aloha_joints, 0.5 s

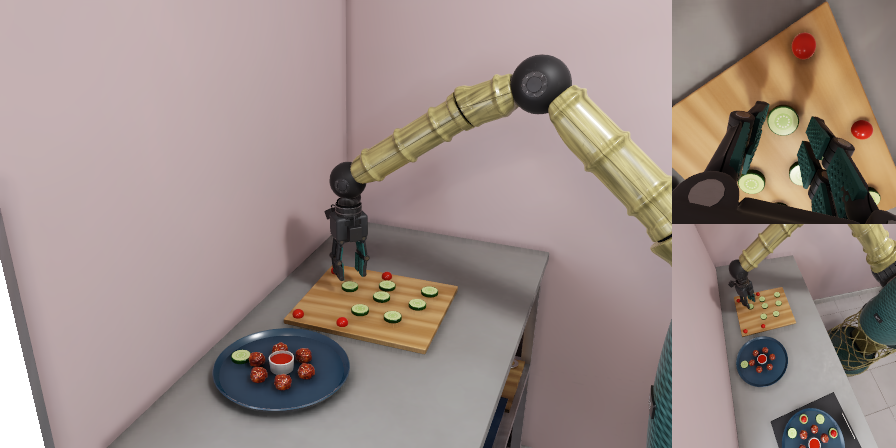R joints 135 15 1 81 -14 -55 50, 859 -377 870, -1 0 -100, -78 -63 1, 45. Torso joints 481. Base. Camera 383 1049 1659, 31 -86 -41, -94 -33 -1
[2.350, 0.262, 0.021, 1.408, -0.250, -0.954, 0.865, 0.40, 0.481, 0.000, 0.000, 0.000]

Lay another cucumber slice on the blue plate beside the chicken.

[2.316, 0.262, 0.018, 1.415, -0.248, -0.913, 0.863, 0.45, 0.481, 0.000, 0.000, 0.000]
